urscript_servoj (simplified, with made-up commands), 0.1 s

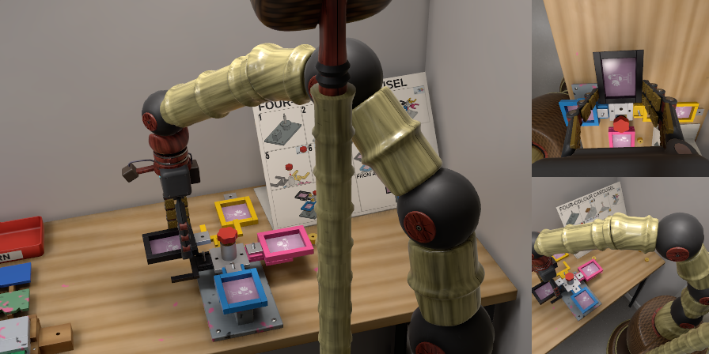R joints -45 9 24 85 0 61 128, 441 413 137, 0 -1 -100, 99 13 0, 84. Torso joints 121. Camera -799 341 1059, 84 -7 -54, -11 -99 -5
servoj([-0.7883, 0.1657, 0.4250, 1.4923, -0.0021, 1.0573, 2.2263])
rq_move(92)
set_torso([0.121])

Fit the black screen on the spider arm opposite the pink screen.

servoj([-0.7896, 0.1781, 0.4417, 1.4977, 0.0040, 1.0198, 2.2415])
rq_move(109)
